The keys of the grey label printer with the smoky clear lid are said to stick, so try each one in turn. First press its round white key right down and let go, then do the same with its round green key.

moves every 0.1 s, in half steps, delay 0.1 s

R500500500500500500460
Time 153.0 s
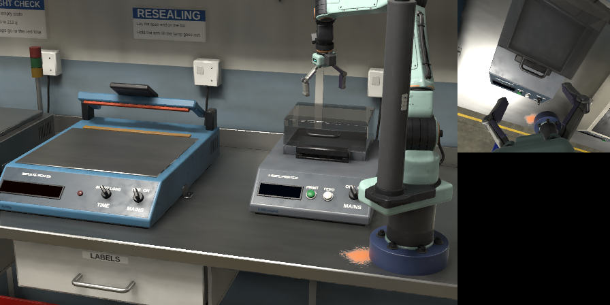C519 R559618719504599510592492539092e595553664

R494494496496498500460
R486486493487494501460
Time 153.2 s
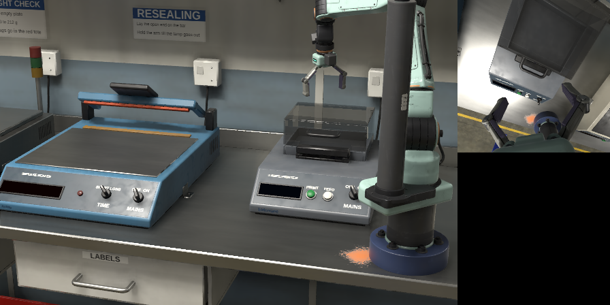C519 R559618719504599510592492540085e594553664

R474476485478488499460
R461470475469480498460
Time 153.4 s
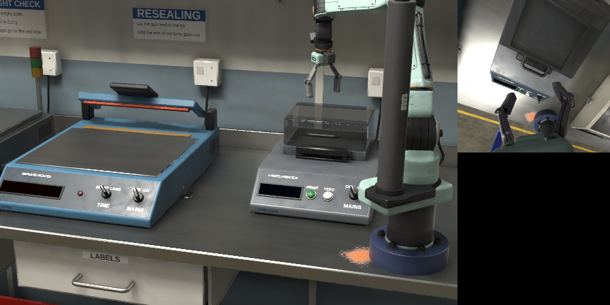C519 R558617718504600505590495542052e592554665

R454474467466476492460
R450482464470472486460
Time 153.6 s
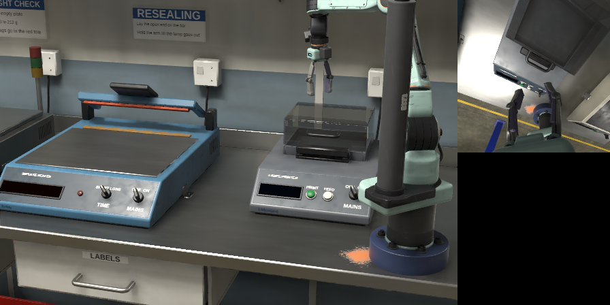C519 R554614716505600495587498549024e585556666

R454490463479470481475
R465496463488468472500
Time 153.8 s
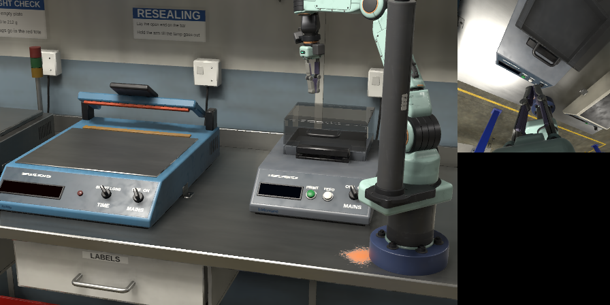C519 R550613713510599488583498556000e575558665

R477502462496466469500
R486508462503466466500
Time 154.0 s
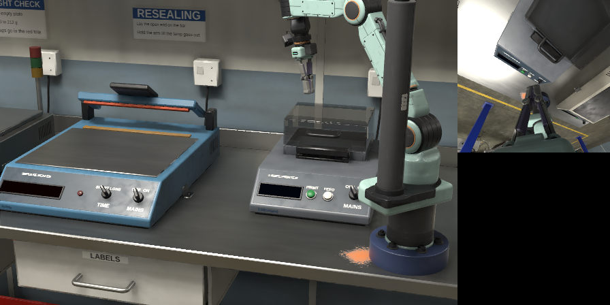C519 R547613709522597488575491566000e567559661

R492516464508466466500
R497526467510466468500
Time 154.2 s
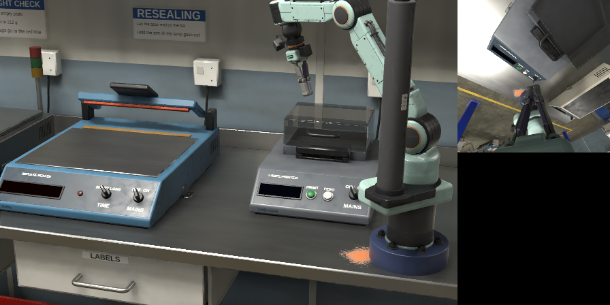C519 R546614706530595492569484571000e562559656

R499536466513464469500
R503542466514464470500
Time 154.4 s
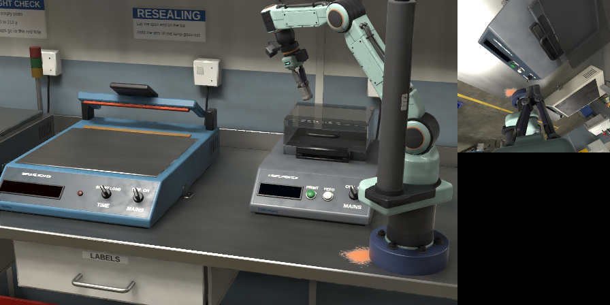C519 R546617704539592498559476577000e559559652

R504548464514462472500
R506552463515462474500e497490458
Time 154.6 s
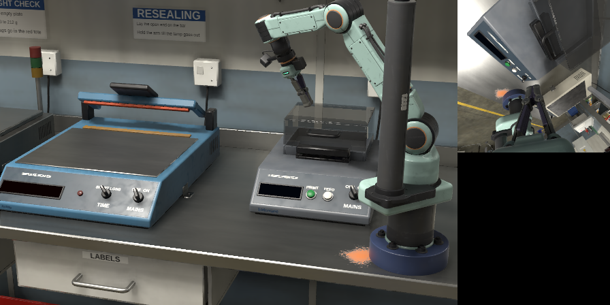C519 R547621701547588506549468581000e559559649

R509558459516460476500
R511566459519460477500
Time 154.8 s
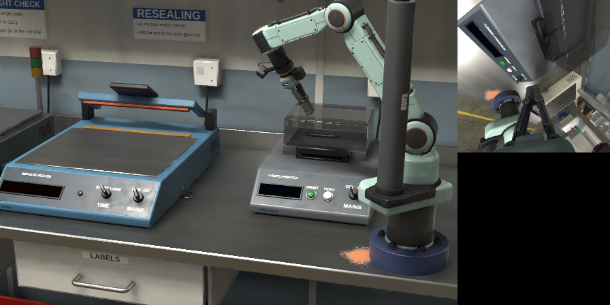C519 R547625698552584516537462585000e558558645

R514576455517458480500
R517590452517458484500
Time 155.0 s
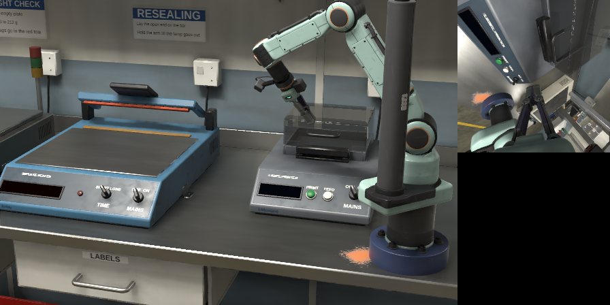C519 R549633693555578529520454586000e559557642

R521602446516456487500
R524612442516456491500
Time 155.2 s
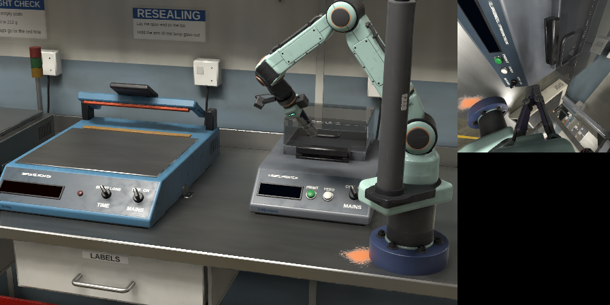C519 R550642689554574540507449586000e558558641

R525616442515456494500
R526616443514458496500
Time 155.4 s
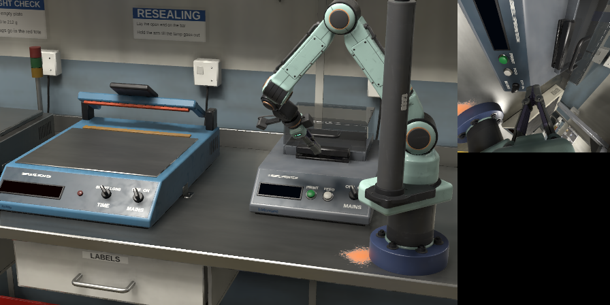C519 R552649685551572547498446584000e555559639

R525604451512462497500
R522586458510470498500
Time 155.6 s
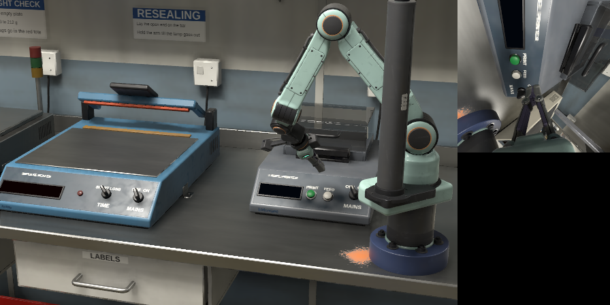C519 R554659680545569556488443581000e549564637

R516560472506478498500
R508534484
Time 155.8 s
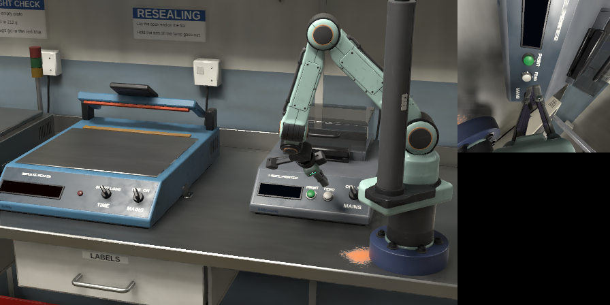C519 R556665678542568561481441578000e545568636

hold
hold
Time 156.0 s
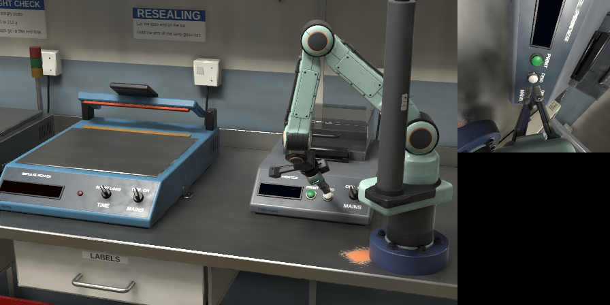C519 R556667677540567562479441578000e543569635

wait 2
R501502502
R502506504
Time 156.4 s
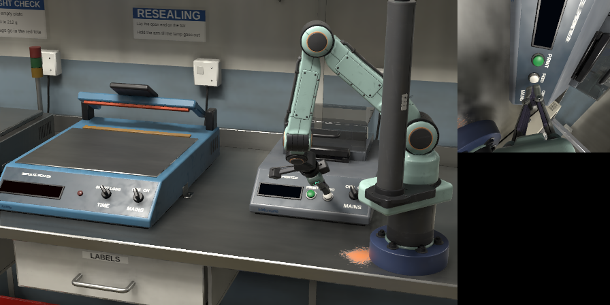C519 R556667677540568562479441578000e543569635

R502510506
R503512507
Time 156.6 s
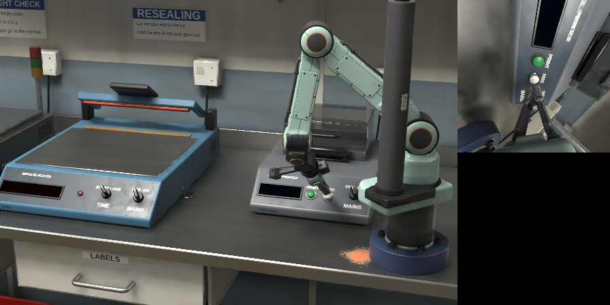C519 R556667677541567562480441578000e543570636

R503512507
R503510507
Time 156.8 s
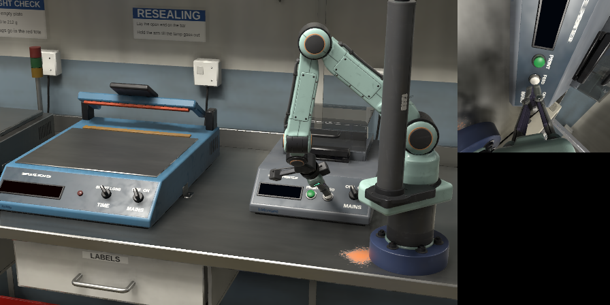C519 R556669678541567562479441578000e542571636

R504510505
R504510505
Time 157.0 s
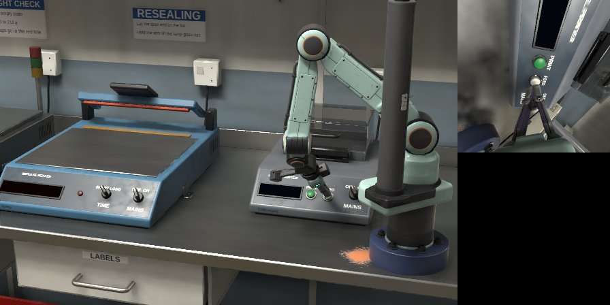C519 R557669678541567562479441578000e541572637

R502510506
R503510507
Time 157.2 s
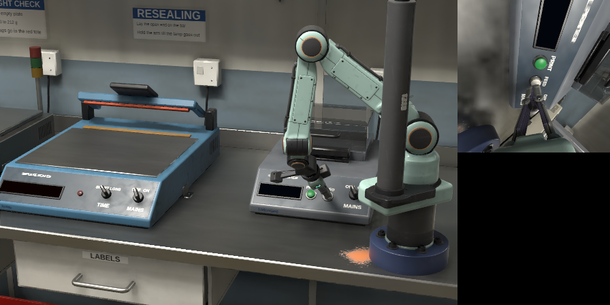C519 R557670679541567562479441578000e541572637

R503510507
R503510507
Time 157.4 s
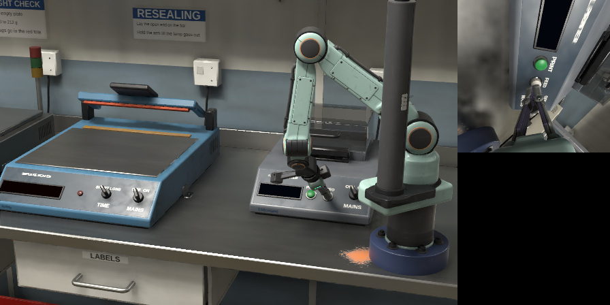C519 R557671679541567562479441578000e540573637

R503510507
R501510508
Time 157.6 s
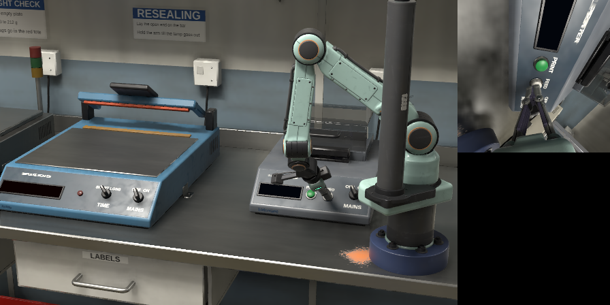C519 R557672680541567562479441578000e539574638

R501510508
R501510508
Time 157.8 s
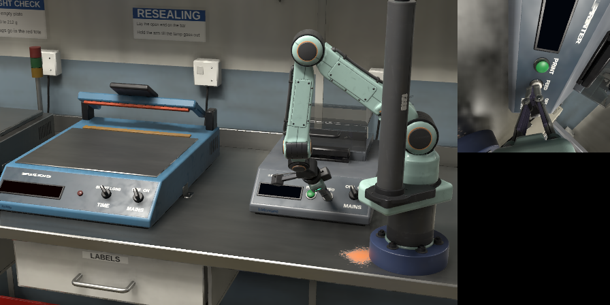C519 R558673680541567562479441578000e539575638

R500500500
hold
hold
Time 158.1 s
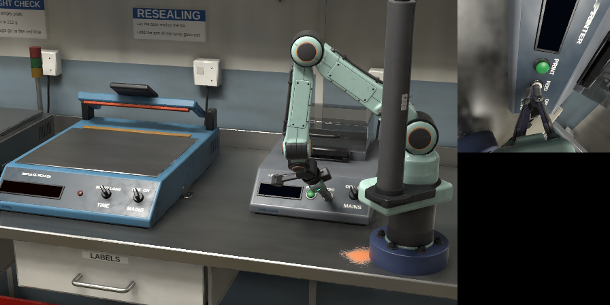C519 R558673680541567562479441578000e539575638

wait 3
R500498500
R497490493
R491480484
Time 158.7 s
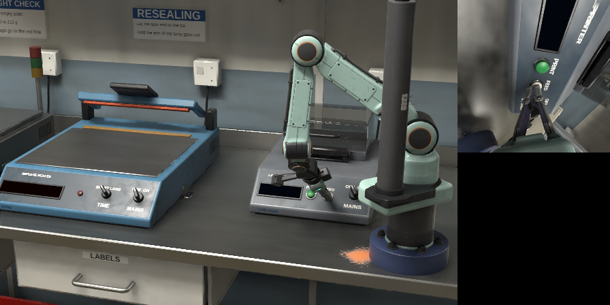C519 R558672680541568562479441578000e539574638

R479476485
R466478491
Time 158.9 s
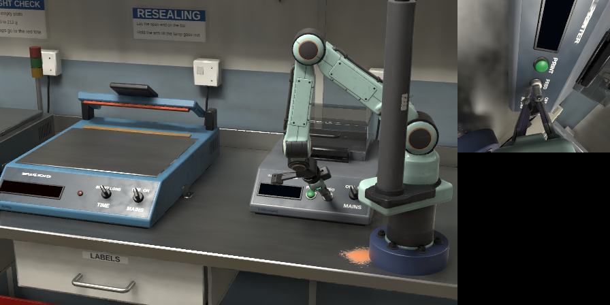C519 R557671679540568562480441578000e541572637

R453488502
R450496510
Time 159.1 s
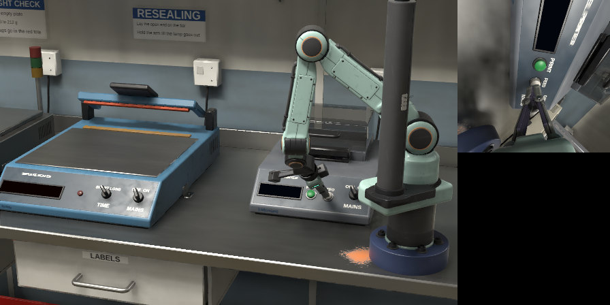C519 R553669678540568562480441578000e541571636

R459504515
R472508516
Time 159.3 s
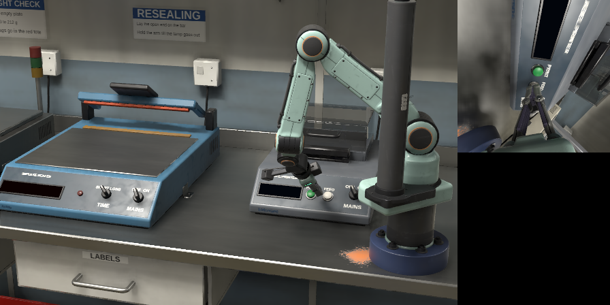C519 R549669679541568562480441578000e541572636

R486508512
hold
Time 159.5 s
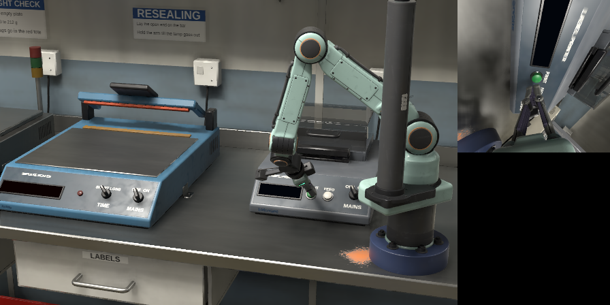C519 R547669681541568562480441578000e540573637

hold
hold
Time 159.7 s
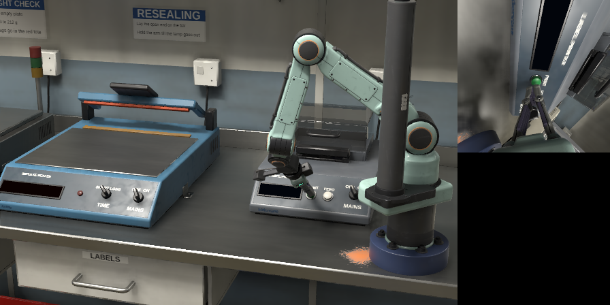C519 R547670681541567562479441578000e540574637

hold
R501502502
R502506506
R503510507
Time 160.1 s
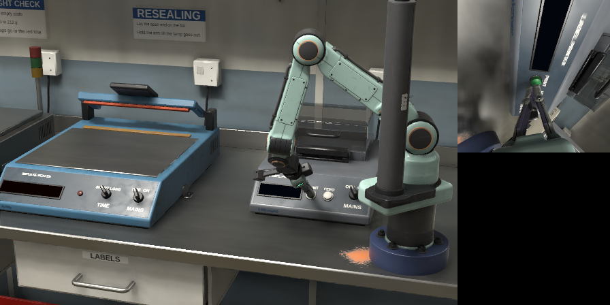C519 R547670681541567562479441578000e539574637

R503510507
R501510508
